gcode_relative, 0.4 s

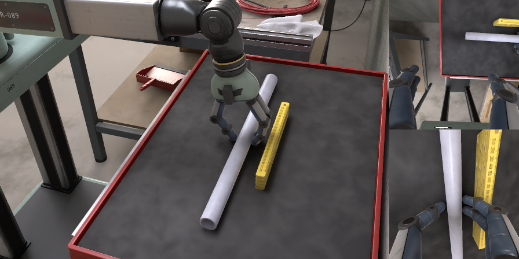R 679 -171 23, 19 0 -98, 98 0 19, 32, tips 0 -26 145, 12 24 147, -12 24 147. L 593 103 210, 0 0 -100, 0 -100 0, 126, tips 0 75 145, 12 -74 147, -12 -74 147. Camera 847 -836 578, -30 73 -62, 94 35 -5

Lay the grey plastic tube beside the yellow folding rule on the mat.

T1 G91 G1 X-0.8 Y0.2 Z11.2 A0.0 B0.0 C0.0 S34.2
T1 M100 (index) 0.0 0.9 0.1
T1 M100 (middle) 0.0 0.9 0.1
